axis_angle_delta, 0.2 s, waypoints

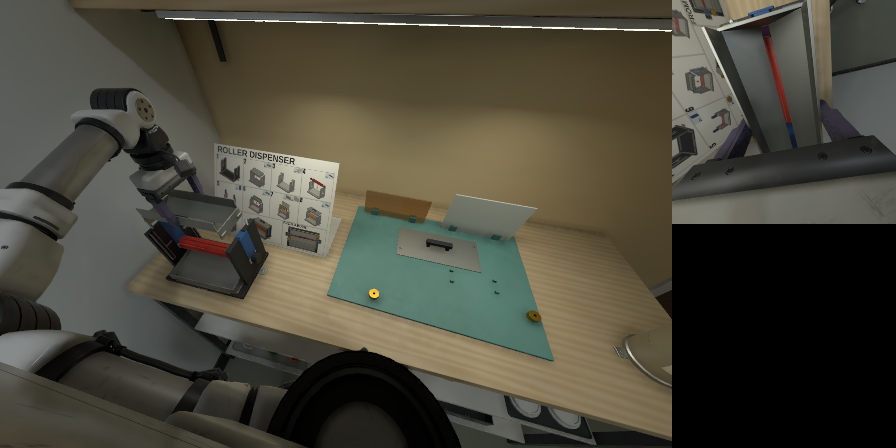R 557 470 239, 0 0 -100, -100 0 0, 87. Base. Head 14 46. Camera 248 20 604, 67 17 -72, 24 -97 0

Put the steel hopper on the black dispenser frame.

position: 0.1 0.1 -1.1; rotation: 0.98 0.08 0.16 0.1; gripper: 7.7
base: 0.0 0.0 0.0
